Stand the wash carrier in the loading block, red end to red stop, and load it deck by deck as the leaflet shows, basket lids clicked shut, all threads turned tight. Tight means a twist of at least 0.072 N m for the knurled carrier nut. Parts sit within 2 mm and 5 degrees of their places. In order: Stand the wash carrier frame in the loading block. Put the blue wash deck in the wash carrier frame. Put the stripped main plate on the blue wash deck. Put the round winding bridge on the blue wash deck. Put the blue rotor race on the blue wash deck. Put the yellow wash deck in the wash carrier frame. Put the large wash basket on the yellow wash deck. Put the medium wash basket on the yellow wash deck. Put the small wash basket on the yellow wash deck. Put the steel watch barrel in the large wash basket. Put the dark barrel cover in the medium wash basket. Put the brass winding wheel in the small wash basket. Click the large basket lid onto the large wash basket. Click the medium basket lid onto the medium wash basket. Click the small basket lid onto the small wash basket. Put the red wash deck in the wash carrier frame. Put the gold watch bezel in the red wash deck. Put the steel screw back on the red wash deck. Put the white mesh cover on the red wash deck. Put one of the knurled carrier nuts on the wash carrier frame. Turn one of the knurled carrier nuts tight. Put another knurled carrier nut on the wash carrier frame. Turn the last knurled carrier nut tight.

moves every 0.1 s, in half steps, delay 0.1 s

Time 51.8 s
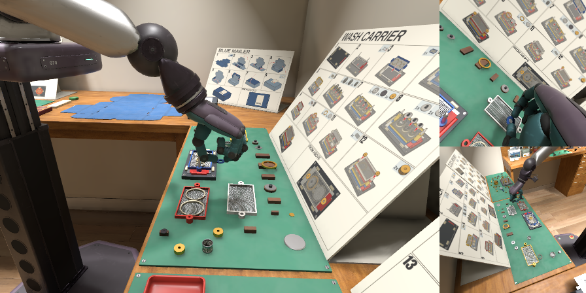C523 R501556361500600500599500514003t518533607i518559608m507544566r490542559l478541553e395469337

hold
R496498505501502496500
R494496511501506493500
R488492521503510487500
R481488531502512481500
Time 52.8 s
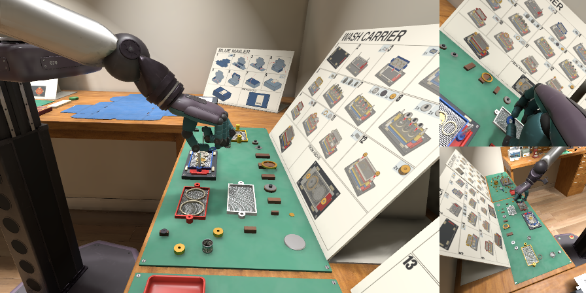C523 R496554371520598503597479511003t518533607i518559608m507544567r490542560l479541554e384474336

R472500560502456488500e547388518
R475500557500450500500e606324547
R477500554498446509500e644308579
R481496546492448517500e657322608
R486494540488450521500t500504498e650358620
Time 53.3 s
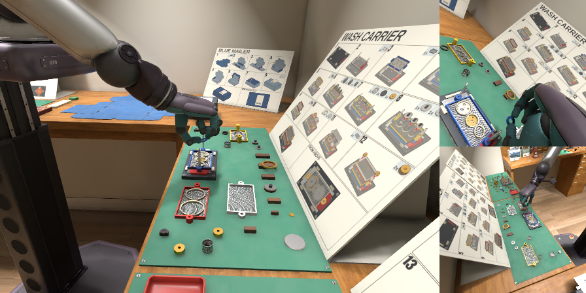C523 R491554384521597511587476543003t518533607i518559608m507544567r490542560l479541554e395453341

R490496528485456522500e627396617
R494502521484462523500t500505498i500496499m500500499r500500499l500500499e607432603
R498514512484474520500m500500498r500501498
R499526507486484517500t500503498i500497499
R499536502490492512500m499500500r499500500
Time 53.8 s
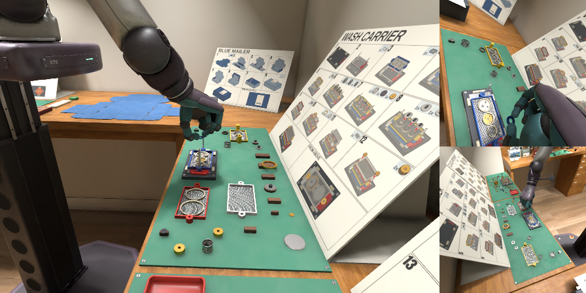C523 R490555389504600504574494567003t517534607i518559609m507544566r490542559l479541553e421431363

R499542502m500500501r500499501l500500501
R497546500i501497498m500500502
R499548502r500500501
R499544502498500499500
R499540502
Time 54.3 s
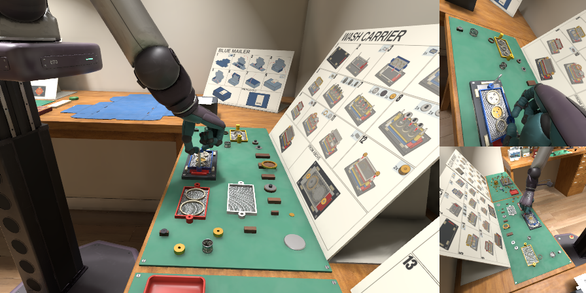C523 R489565389500600501572500569003t517533606i518559608m507544567r490541560l478541554e427436364

R499530502
R498522499
R497512500
hold
hold
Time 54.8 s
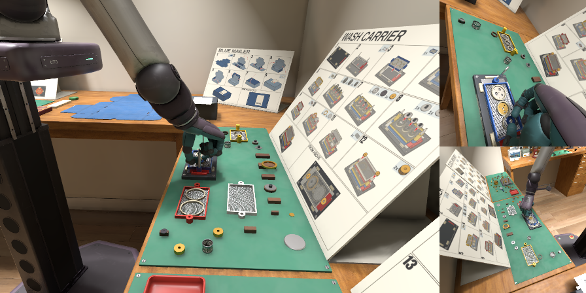C523 R490570389500600500572500569003t517533606i519559608m507544567r490542560l478541554e428442361

hold
R497500500
R496502499
hold
R497504500
R499504502
R500506500
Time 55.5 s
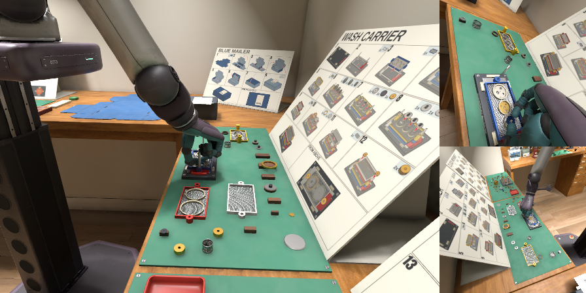C523 R489571389500600500572500569003t517533606i519559608m507544567r490542560l478541554e428443360

hold
R497502500t500502500
R497500500t500501500i500499500
Rt500499500i500501500
Rt500497500i500504501
